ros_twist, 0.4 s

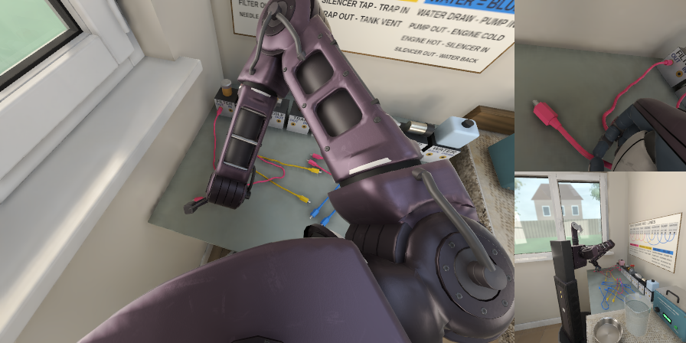R 326 10 20, -13 7 -99, 99 -2 -14, 0, tips 14 29 91, 16 41 92, 6 38 53, -8 37 47, -19 35 42. Base. Head -19 62. Camera 112 -22 521, 44 -15 -88, -33 -94 0

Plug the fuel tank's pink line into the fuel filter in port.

twist: {linear: {x: 0.000, y: 0.002, z: -0.045}, angular: {x: 0.00, y: 0.00, z: 0.00}}
gripper: {position: 0.000}
thumb: {thumb_x: 0.000, thumb_y: 0.000, thumb_z: 0.000}
index: {index_x: 0.000, index_y: 0.000, index_z: 0.000}
middle: {middle_x: 0.000, middle_y: 0.000, middle_z: 0.000}
ring: {ring_x: 0.000, ring_y: 0.000, ring_z: 0.000}
little: {little_x: 0.000, little_y: 0.000, little_z: 0.000}
cmd_vel: {linear: {x: 0.000, y: 0.000}, angular: {z: 0.000}}
head: {pan: 0.00, tilt: 0.00}
